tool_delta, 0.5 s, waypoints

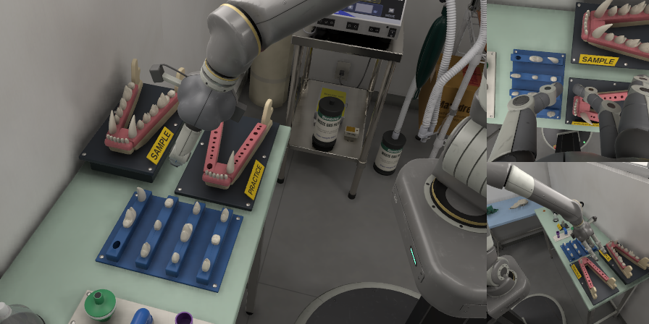R -84 610 659, -36 93 6, 21 2 98, 17, tips 0 -21 176, 30 118 163, 0 19 178, -30 124 157. Base. Camera 746, 3 70 72, 100 -5 0

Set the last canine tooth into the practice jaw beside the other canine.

R540471517499503393500t500500500i500506494m500500500r500499500 B499500500
